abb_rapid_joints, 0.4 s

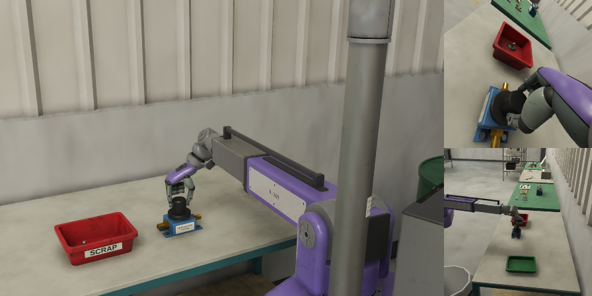R joints 23 89 213 36 -81 -80, 740 -172 94, -1 0 -100, 59 81 -1, 18, tips 13 19 122, 18 71 123, 7 33 80, -8 30 72, -16 30 62. Torso joints 665. Camera -368 817 759, 65 -70 -31, -73 -68 1
MoveAbsJ [23.0,88.5,213.1,35.9,-81.3,-80.2], vmax, fine, tool0;
g_MoveTo 17.7;
Set_thumb [13.2,19.1,121.5];
Set_index [18.1,71.1,123.1];
Set_middle [6.8,32.5,79.6];
Set_ring [-8.2,29.6,72.0];
Set_little [-16.3,30.3,62.5];
Set_torso [664.5];

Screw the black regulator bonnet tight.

MoveAbsJ [18.8,88.3,132.2,16.8,-54.9,-28.6], vmax, fine, tool0;
g_MoveTo 1.9;
Set_thumb [19.7,51.8,110.4];
Set_index [20.3,35.2,110.8];
Set_middle [6.9,31.2,73.2];
Set_ring [-8.1,28.0,65.8];
Set_little [-15.9,30.2,58.8];
